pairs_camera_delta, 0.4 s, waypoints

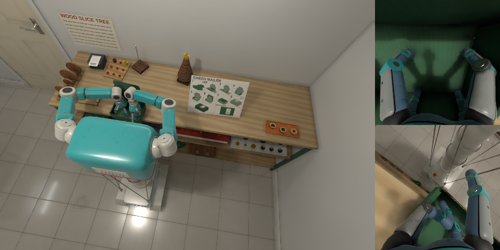R -374 -52 1478, 6 77 63, -97 -12 23, 0, tips 0 22 86, 73 0 123, 0 13 125, -74 0 123. L -499 -125 1556, -4 44 90, -85 45 -26, 114, tips 0 65 123, 62 0 122, 0 -62 123, -63 0 123. Base. Camera 2176, 5 -44 -90

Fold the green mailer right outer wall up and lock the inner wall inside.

R: position x=+7 y=+2 z=+5 rotation rx=+3.4 ry=+1.1 rz=+1.2 thumb thumb_x=+0 thumb_y=+1 thumb_z=-1 index index_x=+0 index_y=+0 index_z=+0 middle middle_x=+0 middle_y=-6 middle_z=-2 ring ring_x=+3 ring_y=+0 ring_z=+2 | L: position x=-6 y=+9 z=+15 rotation rx=-0.4 ry=-0.1 rz=-0.4 grip=-18 thumb thumb_x=+0 thumb_y=-8 thumb_z=+2 index index_x=-11 index_y=+0 index_z=+2 middle middle_x=+0 middle_y=+1 middle_z=+0 ring ring_x=+7 ring_y=+0 ring_z=+2 | base forward=+0 left=+0 turn_left=+0.0
